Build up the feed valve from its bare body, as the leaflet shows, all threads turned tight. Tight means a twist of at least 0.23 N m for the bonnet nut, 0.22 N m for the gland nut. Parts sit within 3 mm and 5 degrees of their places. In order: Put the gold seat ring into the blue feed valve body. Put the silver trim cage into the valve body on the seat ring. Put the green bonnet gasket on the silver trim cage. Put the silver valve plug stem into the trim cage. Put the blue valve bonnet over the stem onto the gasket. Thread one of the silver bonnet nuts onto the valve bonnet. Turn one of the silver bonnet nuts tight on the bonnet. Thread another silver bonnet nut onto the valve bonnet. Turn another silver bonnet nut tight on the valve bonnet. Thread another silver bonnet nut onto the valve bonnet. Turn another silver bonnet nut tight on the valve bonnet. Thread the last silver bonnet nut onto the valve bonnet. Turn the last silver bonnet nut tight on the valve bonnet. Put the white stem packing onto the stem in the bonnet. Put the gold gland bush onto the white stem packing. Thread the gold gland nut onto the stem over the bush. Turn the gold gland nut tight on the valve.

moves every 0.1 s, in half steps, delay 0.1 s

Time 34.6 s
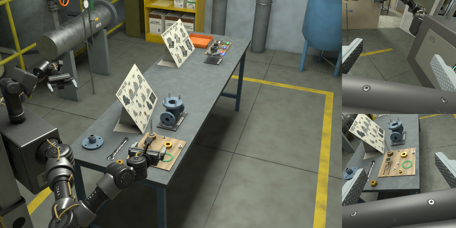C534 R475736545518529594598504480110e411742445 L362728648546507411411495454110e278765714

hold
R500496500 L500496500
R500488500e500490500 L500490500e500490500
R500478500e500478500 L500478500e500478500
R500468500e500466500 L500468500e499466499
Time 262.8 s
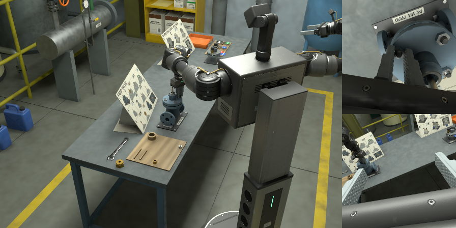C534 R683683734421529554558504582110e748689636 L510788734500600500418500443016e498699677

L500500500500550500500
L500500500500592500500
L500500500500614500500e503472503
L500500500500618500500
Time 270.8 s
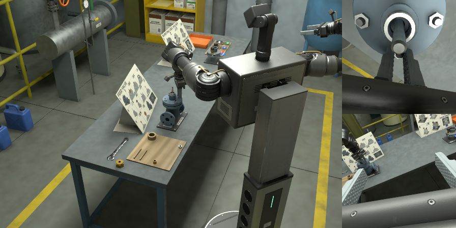C534 R683683734421529554558505582110e748689636 L510789734500600500495500600016e500691679

L501500499500622500500e500500503
L501500499500622500500e500504500
L501500499500622500500e499504501
L501500499500622500500e500502500
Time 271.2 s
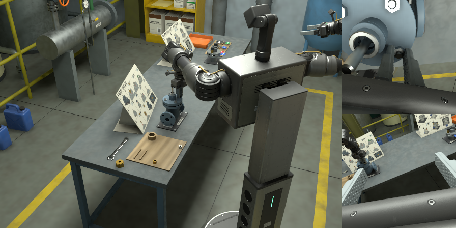C534 R683683734421529554558505582110e748689636 L510789734500600500575500566016e500691679

L501500499500620500500e500498503
L501500499500622500500e501494501
L501500499500622500500e499500501
L501500499500622500500e499504499
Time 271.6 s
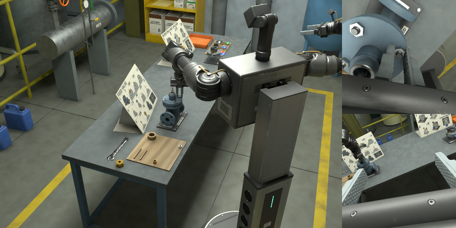C534 R683683734421529554558505582110e748689636 L510789734500600500599500484016e501690679

L501500499500624500500e500502497
L501500499500620500500e500498500
L501500499500612500500e499498501
L501500499500594500500e497502500
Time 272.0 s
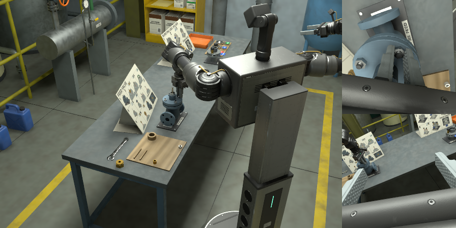C534 R683683734421529554558504582110e748689636 L510789734500600500550500414016e500691679

L501500499500558500500
hold
L499500499
hold
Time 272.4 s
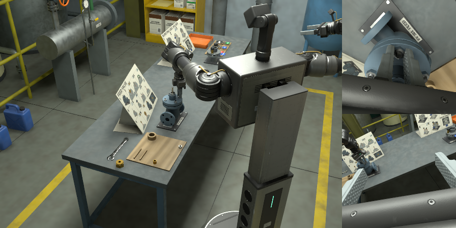C534 R683683734421529554558505582110e748689636 L510789734500600501521501402016e500691679

L499500499500506500510
L499500499500504500507
hold
hold
L500500500500502500500
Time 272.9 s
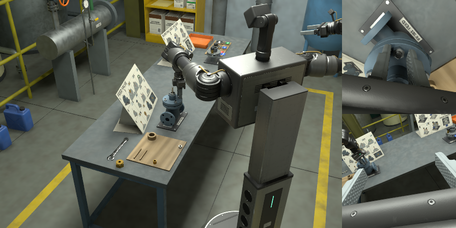C534 R683683734421529554558505582110e748689636 L510789734500600500519500402024e500691679

hold
hold
hold
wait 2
L500472500500498500500
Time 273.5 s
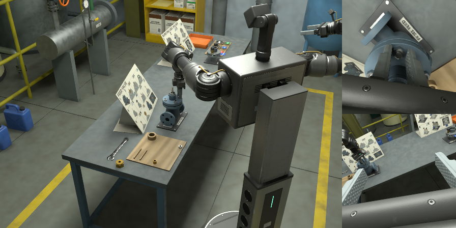C534 R683683734421529554558505582110e748689636 L510789734500600500518500402023e500691679

L500444494501494501500
L499426480506484500500
L499432456508472499503
L497456428514462499500
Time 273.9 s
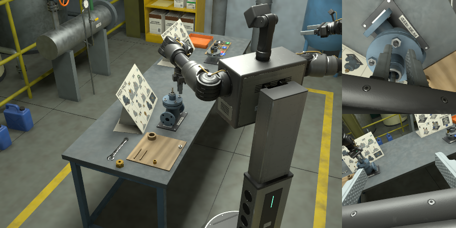C534 R683683734421529554558505582110e748689636 L510778731500600503526503404023e496683676

L497488407517458499506
L497514398517452496500
L497530401518448495500
L500544401521446492500
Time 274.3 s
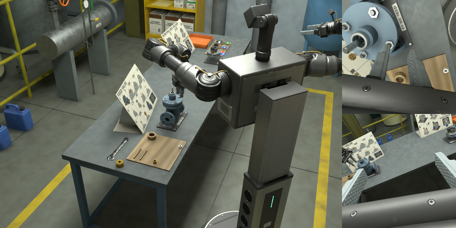C534 R683682734421529554557504582110e748689636 L510776712498599515556514418029e476680664

L501550405521446489504
L500554406520444486500
L497556407520444486500e459562450
L496558411522446485500e463566448
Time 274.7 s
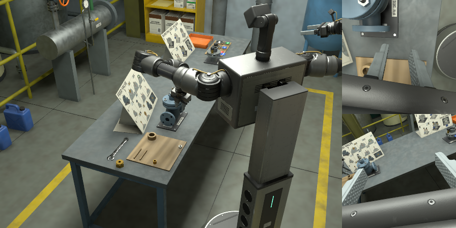C534 R683683734421529554557505582110e748689636 L510787692496596529584519449033e463690651

L498560415523448483500e468576442
L500564415522452482500
L502564416520456480500
L500558428517464483500
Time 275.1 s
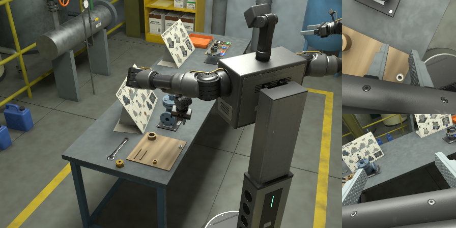C534 R683683734421529554558505582110e748689636 L510800674495590542598512486033e455706639

L498548442513472488500
L498544451512478489500
L499538459511482491500
L494530471508486494500
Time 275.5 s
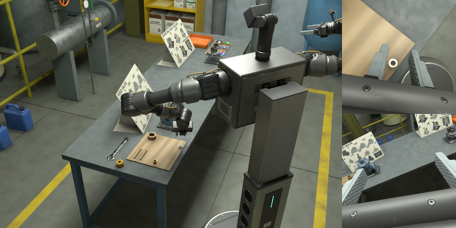C534 R683683734421529554557504582110e748689636 L510811661494587549600503508033e450726611

L495522485505492497500
L497516497504498498500
L499508504504500498500
hold
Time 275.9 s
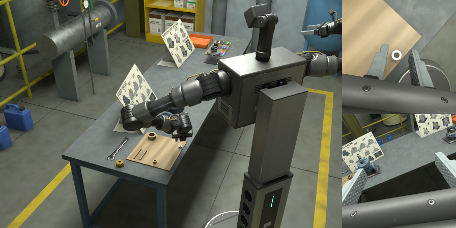C534 R683683734421529554558504582110e748689636 L509815658493586551599500513033e451734596

hold
hold
L501524501
L501548501e514526505
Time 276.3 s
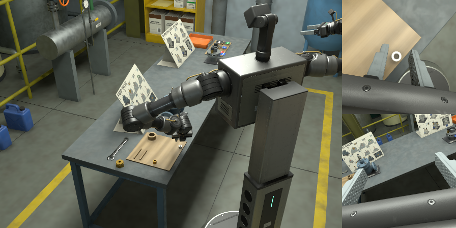C534 R683683734421529554558504582110e748689636 L509815658493585552599500513033e452735595

L501550501
L500536500
L501520499
hold
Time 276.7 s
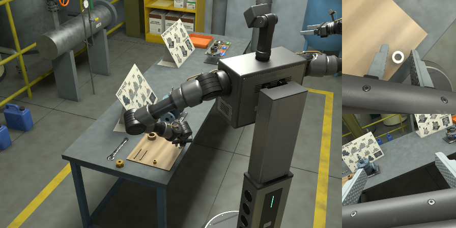C534 R683683734421529554558505582110e748689636 L509825658493585552599500513033e454740595

hold
hold
L499500501500500500467
hold
hold
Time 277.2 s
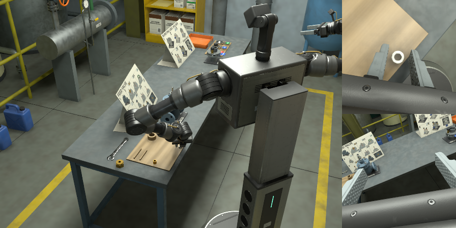C534 R683683734421529554558505582110e748689636 L509825658493585552599500513032e455740595

hold
hold
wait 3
L499474501
L499446507
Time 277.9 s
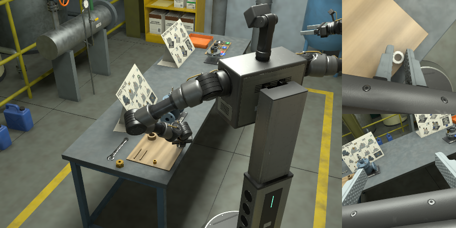C534 R683683734421529554558504582110e748689636 L509825658493585552599500513018e455740595

L500426524
L500418540
L495418551e480414613
L490422560
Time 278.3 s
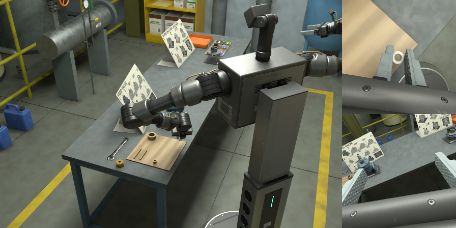C534 R683682734421529554558504582110e748689636 L509811663494585553599500513018e450732601

L486428565
L483426570
L483424576
L485428577
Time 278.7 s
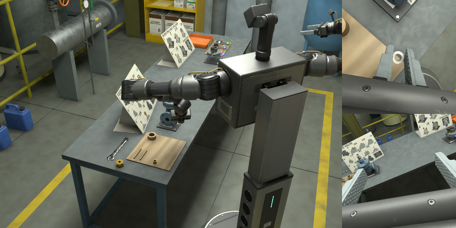C534 R683683734421529554558505582110e748689636 L507794677494585553599499513018e450712626

L487430584
L488432586e521426545
L488432589
L488434589
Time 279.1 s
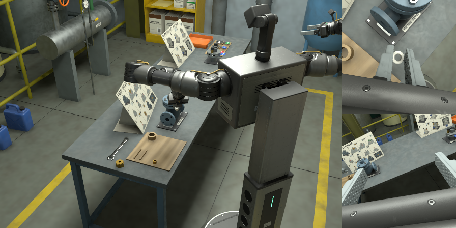C534 R683683734421529554558504582110e748689636 L504780694493585552599500513018e454695638

L488440589
L486440592
L486448592
L487456590e531470538
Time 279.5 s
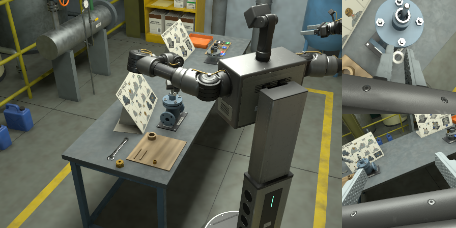C534 R683683734421529554558504582110e748689636 L501766713493585552599500513018e458685645

L491468580
L492486560
L494502537
L495512517
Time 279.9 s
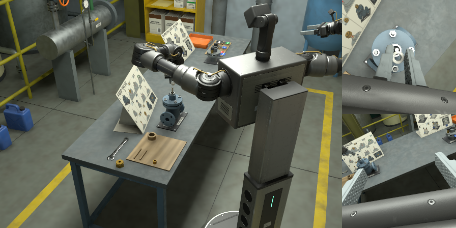C534 R683683734421529554558505582110e748689636 L499760729493585551599500513018e463681651

L499512504
hold
hold
L500502500
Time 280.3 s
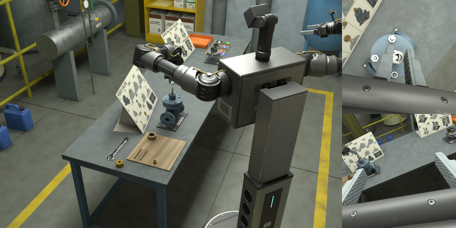C534 R683682734421529554558504582110e748689636 L499762732493585552599500513018e464683652

L500514500
L499528499
L499532499
L499534499
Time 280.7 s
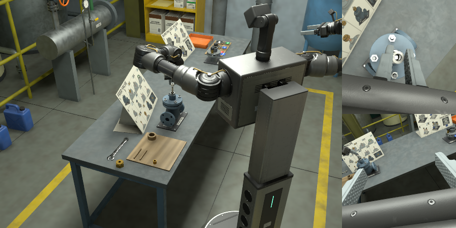C534 R683683734421529554558505582110e748689636 L499764732493585552599500513018e464685653

L501540499
L501548499
L500542500
L500528500
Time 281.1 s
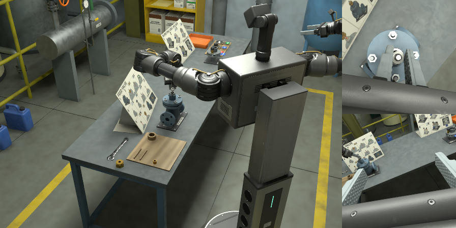C534 R683683734421529554558504582110e748689636 L499773731493585552599500513018e464691653

hold
hold
L500500500
hold
L500500500499500501510
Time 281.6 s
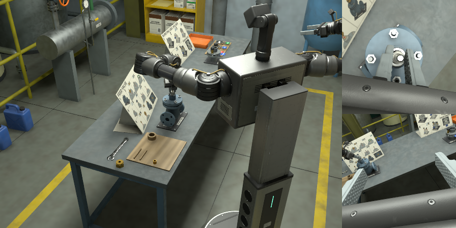C534 R683683734421529554558505582110e748689636 L499777732493585552599500513019e464693653

hold
hold
hold
hold
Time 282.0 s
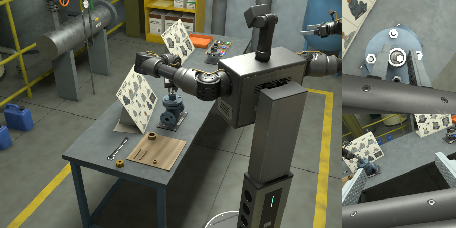C534 R683683734421529554558505582110e748689636 L499777732493585551599501513029e465693654

hold
L499472499
L498446496
L496444480500498500500
L492464458499494499500e482470476
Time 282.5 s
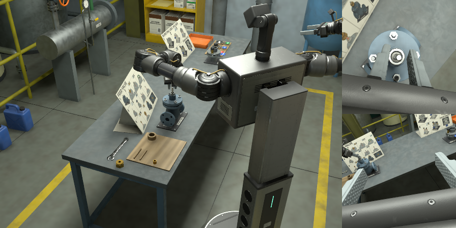C534 R683683734421529554558505582110e748689636 L498770731493585552599501513029e464690653

L483488429499490499500e471480461
L474512402499486499500e462498450
L471526388497484500500e461506444
L469530387497482500503
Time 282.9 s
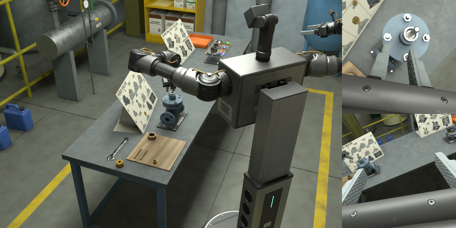C534 R683683734421529554557505582110e748689636 L495768715489586550598500521029e458686645

L473532391499480499500
L473536388499480499500
L473536391497478500500
L472538393497478500500
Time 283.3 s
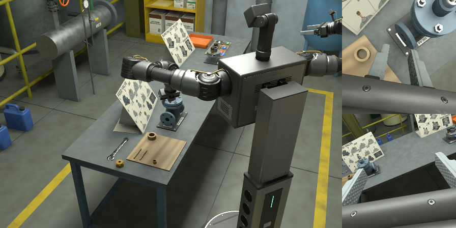C534 R683683734421529554558505582110e748689636 L489775691483586547594500535032e451689633

L472540393497478500500e482520460
L472542393499478501500e483526461
L472542395500476500500e486528456
L474544394500476500500
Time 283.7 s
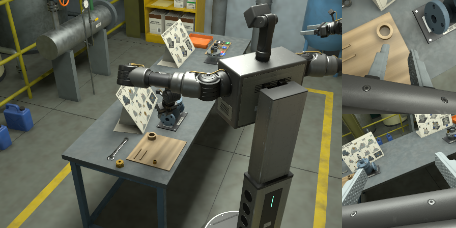C534 R683683734421529554558505582110e748689636 L483784668475587543587500550032e447694624

L474546397500478500500
L476548401500480500500
L481542419501484501500
L485536436501488501500
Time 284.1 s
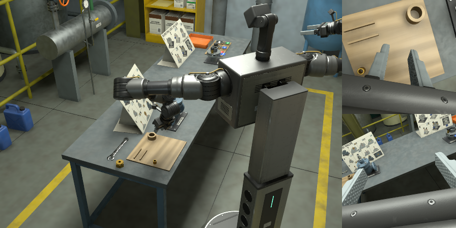C534 R683683734421529554557505582110e748689636 L478793647469587539578500563032e443703608

L488530450500490500500
L492528455500492500500e507520368
L493526462501494501500e516518373
L489524467501494501500e519518394
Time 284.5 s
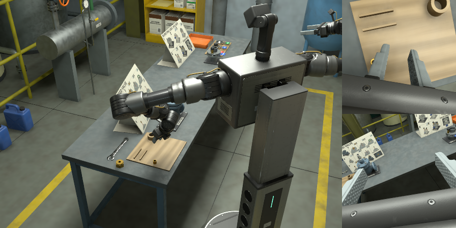C534 R683683734421529554557505582110e748689636 L476801636465586536573501568032e443711583

L488522471503494500500e522522421
L488522474503496500500e521524443
L486526474503496500500
L489534477504494501500
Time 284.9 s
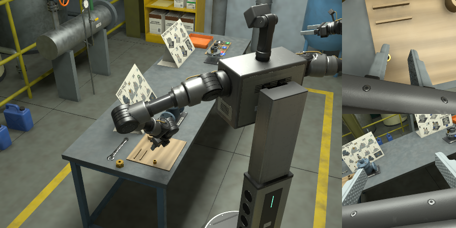C534 R683682734421529554557504582110e748689636 L474806628463586535570501572032e447715566

L492538482503494503500
L496534486501496501500
L497524495
hold
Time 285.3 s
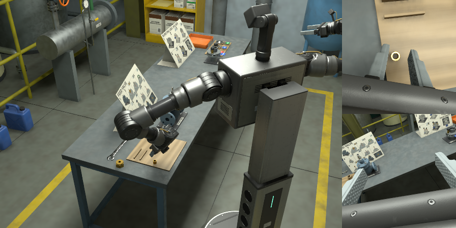C534 R683682734421529554558504582110e748689636 L472813625461585535567500574032e450722563

hold
L501500501
hold
L500504500
L499516501
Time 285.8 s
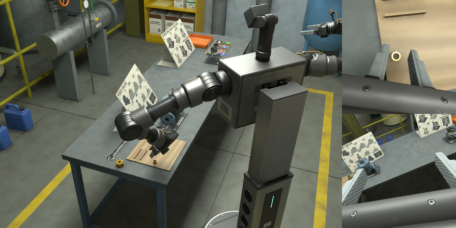C534 R683683734421529554558504582110e748689636 L472814625461585535567500574032e451723563

L500530503
L501540501
L501540499
L500530500
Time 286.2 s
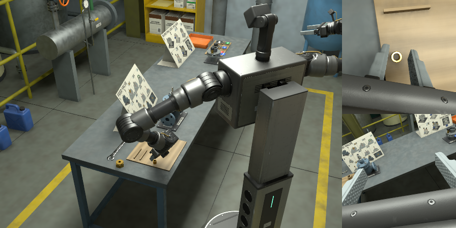C534 R683683734421529554558504582110e748689636 L472821625461585535567500574032e452726564

L500520500
L500510500
hold
hold
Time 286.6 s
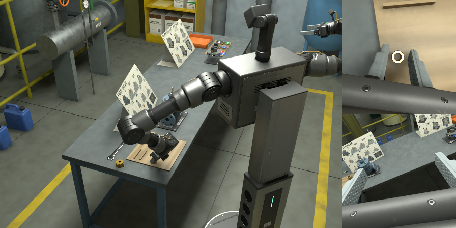C534 R683683734421529554558504582110e748689636 L472825625461585535567500574032e453729565

hold
L500500500500500500468
hold
hold
hold
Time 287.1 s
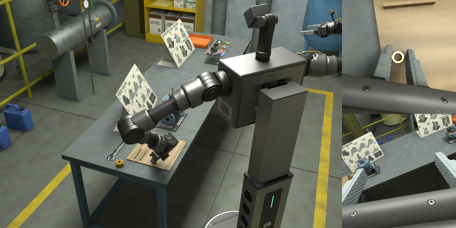C534 R683683734421529554558504582110e748689636 L472824625461585535567500574019e452729565

hold
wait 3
L502474504
L504446511500502500500
L508432531500504500500
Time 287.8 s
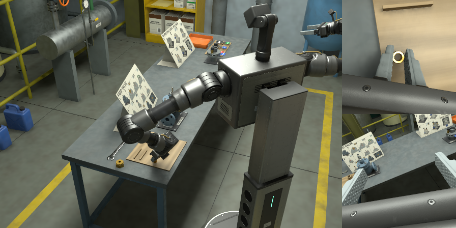C534 R683683734421529554558504582110e748689636 L473821625461585535567500574018e452728565

L512430550500506500500
L515440553500506497500e476456540
L513458543500506497500e474456557
L512472535499504499500e473470572
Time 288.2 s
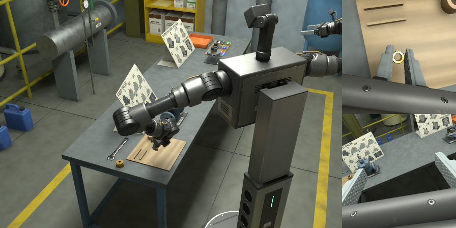C534 R683683734421529554558504582110e748689636 L475808635463585537570499571018e448720568

L512476529499504499500e482474596
L509476529499504499500e484472624
L505474537497504500500e491468661
L503470545497504503500e505460681
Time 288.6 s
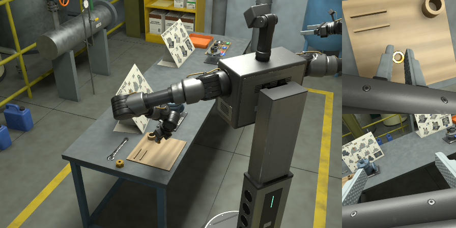C534 R683682734421529554558504582110e748689636 L478801642466586539573498568018e444714587

L500466554497506503500e520448667
Re498498496 L505462566497506503500e524448644
L512452580497508503500e530444623
L518446591499510501500e530440599
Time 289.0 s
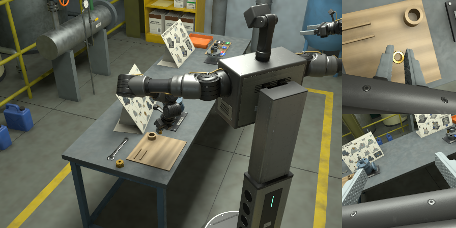C534 R683683734421529554558505582110e748689636 L480793655467586540576499564018e446705618

L521448596499512501500e526442574
Re500502500 L523450598500514500500e522446551
L524448599500514500500e521454543
L524452596499512499500e521462540
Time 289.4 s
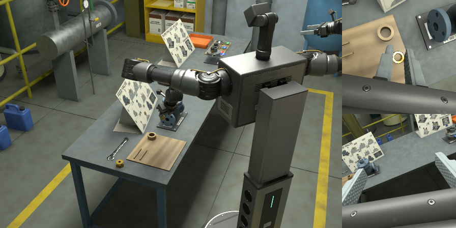C534 R683683734421529554558505582110e748687635 L484783675470586542582500557018e452693635

L524450599501512499500e522460535
L524454599501514499500
L526454600503514500500
L526456600501512501500
